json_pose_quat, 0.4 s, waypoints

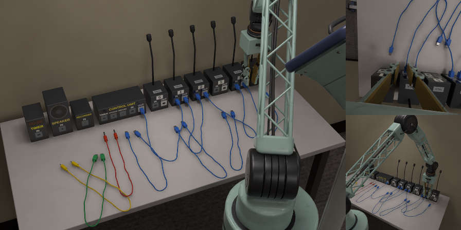R -323 -709 76, 1 -1 -100, 100 -3 1, 28. Base. Camera 625 729 1317, -28 -70 -65, -93 37 0
{"arm": {"position": [-0.323, -0.709, 0.076], "rotation": [0.006, 0.716, 0.698, -0.002], "gripper": 0.028}, "base": [0.000, 0.000, 0.000]}

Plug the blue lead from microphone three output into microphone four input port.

{"arm": {"position": [-0.386, -0.675, 0.081], "rotation": [0.001, 0.763, 0.647, -0.001], "gripper": 0.021}}
